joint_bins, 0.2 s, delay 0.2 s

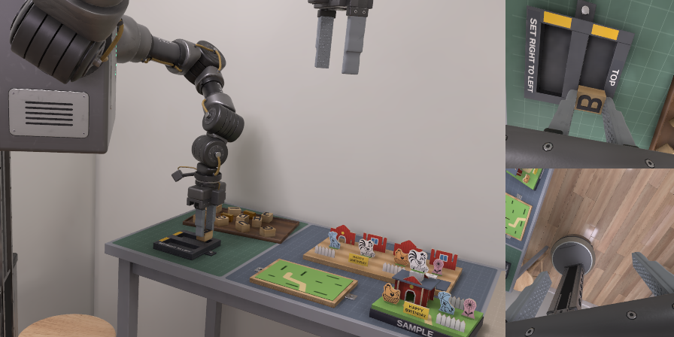R joints -30 143 53 109 -80 43 151, 449 -317 519, 0 0 -100, 0 -100 0, 110. L joints 80 44 -125 119 -56 -26 -61, 360 303 49, 0 0 -100, 65 76 0, 35. Torso joints 882. Base. Camera 174 -1099 548, 20 95 -23, 98 -19 7

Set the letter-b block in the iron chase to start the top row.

128 128 128 128 128 128 128 255 125 127 128 124 130 128 125 57 128 128 128 128
